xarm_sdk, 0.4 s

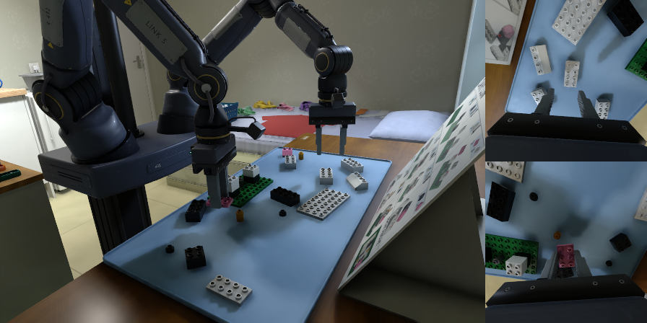R 435 -148 63, 0 -1 -100, 27 -96 1, 31. L 551 180 78, 0 0 -100, -93 -36 0, 46. Base. Camera 801 -587 346, -53 77 -34, 83 55 -7
right.set_servo_cartesian([434.6, -148.3, 63.4, 179.7, 0.1, 15.5])
right.set_gripper_position(238)
left.set_servo_cartesian([551.0, 179.9, 78.3, 180.0, 0.0, -69.1])
left.set_gripper_position(354)
base.move(0.0, 0.0, 0.0)

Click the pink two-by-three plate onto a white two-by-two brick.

right.set_servo_cartesian([420.0, -90.7, 83.9, 179.8, 0.2, 38.2])
right.set_gripper_position(3)
left.set_servo_cartesian([551.0, 179.9, 78.2, 180.0, 0.0, -69.1])
